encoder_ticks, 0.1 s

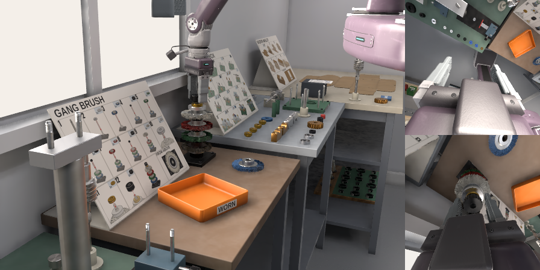R joints 27 68 14 60 1 38 117, 512 -421 210, 1 0 -100, -58 82 0, 55. L joints 18 28 1 96 0 55 -18, 467 318 489, 0 0 -100, 0 -100 0, 94. Torso joints 895. Base. Camera 357 935 497, 10 -95 -29, -99 -11 1
2361,2821,2206,2729,2058,2478,3375,55,2251,2370,2057,3139,2048,2675,1845,94,895,0,0,2048

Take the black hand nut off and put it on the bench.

2360,2824,2204,2726,2056,2483,3377,15,2251,2370,2057,3139,2048,2675,1845,94,895,0,0,2048
